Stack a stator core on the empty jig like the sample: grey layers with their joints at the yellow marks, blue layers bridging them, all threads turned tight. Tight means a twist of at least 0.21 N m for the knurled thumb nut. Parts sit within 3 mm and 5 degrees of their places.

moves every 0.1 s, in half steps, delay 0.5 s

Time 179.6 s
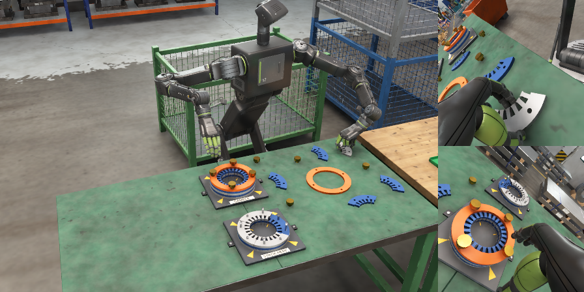C531 R495761669500600500537500407096t515488623i521606624m504606625r487607622l472604602e436720750 L658800730497600502598502520043t515485624i524427626m506427625r490460562l479461556e678733801

L500430500e507470504
L499450502r500499499l500499498e506474500
L500472503
hold
Lr499499499l500499500
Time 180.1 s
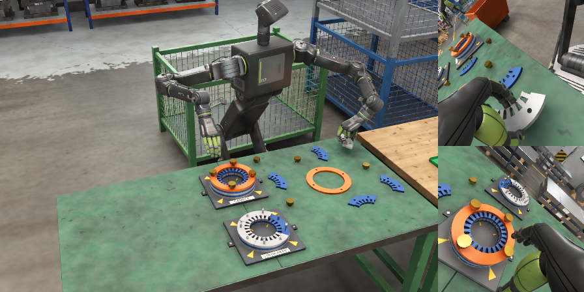C531 R495761669500600500537500407096t515488623i521606624m504606625r487607622l472604602e436720750 L658783730497600502598503520043t515485624i524427626m507427625r490459558l479460553e681726803

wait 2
B502496499
B505490498
B508483496
B512476494
Lt503475495 B515469492
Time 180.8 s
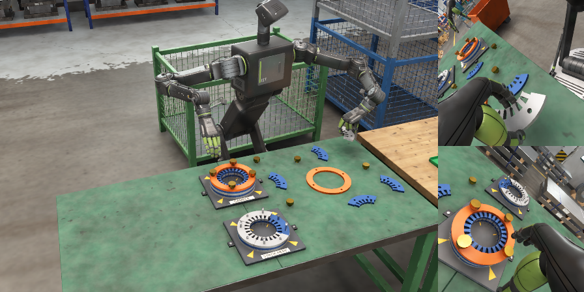C531 R495761669500600500537500407096t515488623i521606624m504606625r487607622l472604602e436720750 L658777730497600502598503520043t515485624i524427626m507427625r490457556l478458551e681723803

B518463491
B521458490
B524453489
B525448488
B527444487
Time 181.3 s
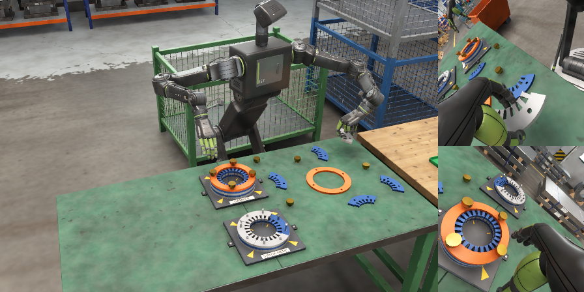C531 R488760662500600499535499406096t515488623i521606624m504606625r487607622l472604602e429720742 L652777721496600502598503518043t515485624i524427626m507427625r490457556l478458551e675723791

B528442486
B529440486
B530438485
B530437485
B530437485
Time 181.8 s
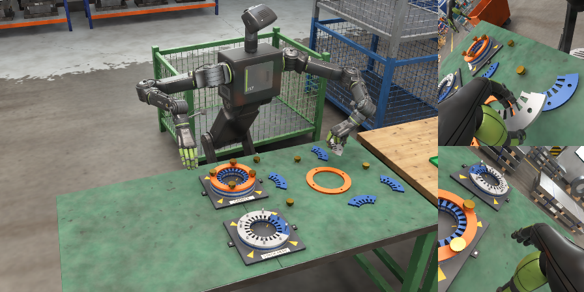C531 R467761641500600500531500405096t515488623i521606624m504606625r487607622l472604602e410720722 L633777693496600502599503514043t516485624i524427626m507427625r490457556l478458551e658723761

B530438486
B529440486
B528443486
B526446487
B524450488
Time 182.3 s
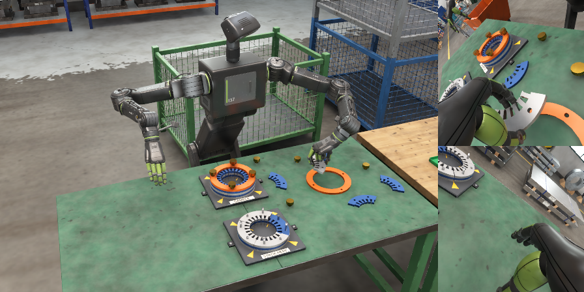C531 R439761617500600500527500404096t515488623i521606624m504606625r487607622l472604602e390720704 L608777660497600502600503509043t516485624i524427626m507427625r490457556l478458551e639723730

B522455489
B520460490
B517465492
B514472494
B511479495
